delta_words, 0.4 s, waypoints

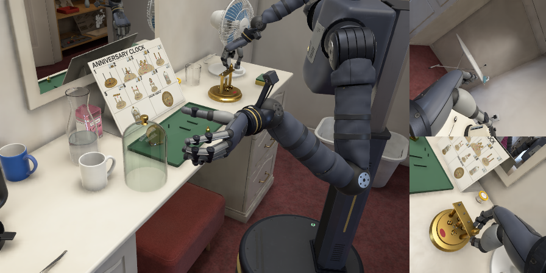R 161 625 1734, 0 100 0, -100 0 -6, 24, tips 16 28 124, 23 67 125, 6 67 125, -10 40 66, -21 39 60. L -13 372 671, -99 -12 -11, -10 -10 99, 96, tips 15 12 123, 21 -106 124, 4 -106 125, -13 -107 122, -28 -104 102. Camera 762, 3 51 86, 100 -5 0

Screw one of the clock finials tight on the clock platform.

R right 0 tipaway 0 close 8t499504500i500496500m500495500r500500500l500500500 L right 0
